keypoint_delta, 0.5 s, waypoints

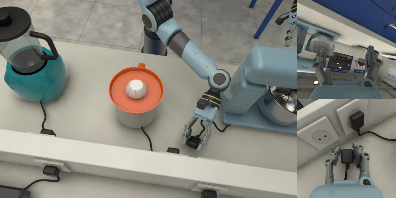R 178 692 233, -36 48 -80, -83 22 51, 36. L 651 640 638, 3 55 -84, 96 23 19, 104. Camera 739, 4 86 51, 100 -5 0

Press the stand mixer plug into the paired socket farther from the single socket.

R508513506523489495526465464 L500500500
